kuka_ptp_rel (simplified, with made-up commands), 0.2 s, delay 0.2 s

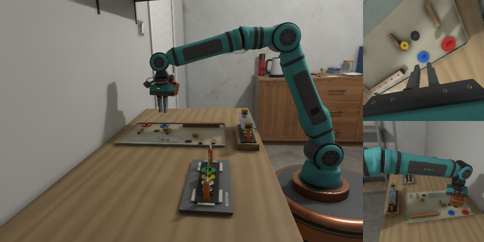R joints 8 18 85 0 77 120, 830 -107 886, 0 0 -100, 79 -61 0, 18. Camera 871 1058 1160, -10 -96 -27, -99 12 -5

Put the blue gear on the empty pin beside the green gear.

PTP_REL {A1 -0.03, A2 0.24, A3 1.20, A4 0.00, A5 -1.43, A6 0.03}
